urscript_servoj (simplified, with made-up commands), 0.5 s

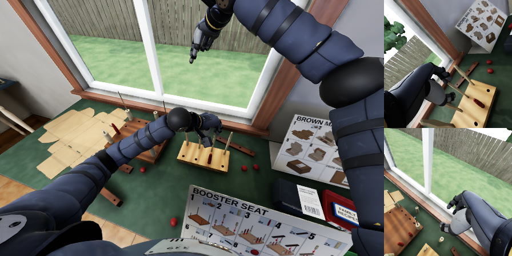R joints 103 11 -74 69 75 -72 61, 646 72 491, -1 38 -92, 99 11 3, 25, tips 15 19 124, 15 74 125, 6 43 74, -10 40 66, -22 39 60. L joints 45 22 -52 119 36 -75 24, 485 -36 240, 16 -16 -97, -67 70 -23, 30, tips 14 -24 124, 24 -70 125, 6 -69 125, -10 -40 66, -21 -39 59. Torso joints 728. Base. Head 7 48. Camera 128 9 677, 66 8 -75, 12 -99 0
right: servoj([1.7924, 0.1925, -1.2873, 1.2037, 1.3124, -1.2596, 1.0613])
right: rq_move(188)
right: set_thumb([0.015, 0.019, 0.124])
right: set_index([0.015, 0.074, 0.125])
right: set_middle([0.006, 0.043, 0.074])
right: set_ring([-0.010, 0.040, 0.066])
right: set_little([-0.022, 0.039, 0.060])
left: servoj([0.7888, 0.3880, -0.9122, 2.0733, 0.6278, -1.3063, 0.4181])
left: rq_move(175)
left: set_thumb([0.014, -0.024, 0.124])
left: set_index([0.024, -0.070, 0.125])
left: set_middle([0.006, -0.069, 0.125])
left: set_ring([-0.010, -0.040, 0.066])
left: set_little([-0.021, -0.039, 0.059])
set_torso([0.728])
set_base([0.000, 0.000, 0.0000])
set_head([0.1202, 0.8462])

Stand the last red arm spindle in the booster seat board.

right: set_index([0.015, 0.075, 0.125])
right: set_middle([0.006, 0.044, 0.073])
right: set_little([-0.021, 0.039, 0.059])
left: servoj([0.5581, 0.4540, -1.0029, 2.0538, 0.4331, -1.0866, 0.3962])
left: rq_move(174)
left: set_thumb([0.015, -0.024, 0.124])
left: set_little([-0.021, -0.039, 0.060])
set_base([0.000, 0.000, -0.0001])
set_head([0.1213, 0.8459])
